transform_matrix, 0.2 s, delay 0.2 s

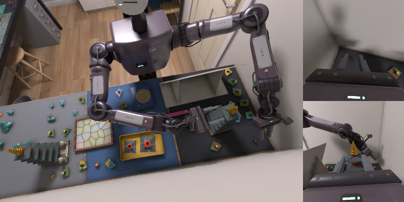R 512 253 239, -4 100 0, 100 4 0, 50. L 652 481 118, 66 7 -75, 10 -99 0, 32. Base. Camera 648 -43 897, -39 2 -92, 23 97 -8
right matrix: 0.003 0.999 -0.036 0.512 -0.001 0.036 0.999 0.253 1.000 -0.003 0.001 0.239; gripper: 0.050
left matrix: 0.745 0.100 0.659 0.652 0.076 -0.995 0.066 0.481 0.662 0.001 -0.749 0.118; gripper: 0.032
base: 0.000 0.000 0.000

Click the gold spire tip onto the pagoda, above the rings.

right matrix: 0.003 0.999 -0.037 0.512 -0.002 0.037 0.999 0.253 1.000 -0.003 0.002 0.239
left matrix: 0.743 0.099 0.662 0.651 0.075 -0.995 0.064 0.481 0.665 0.002 -0.747 0.077
